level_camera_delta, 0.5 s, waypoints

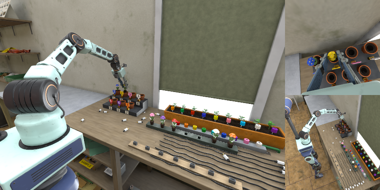R -161 337 1154, 22 88 42, 87 1 -48, 33. Base. Camera 516, 0 35 94, 100 1 0

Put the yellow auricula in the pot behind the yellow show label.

R500516500500500500498 B500500500
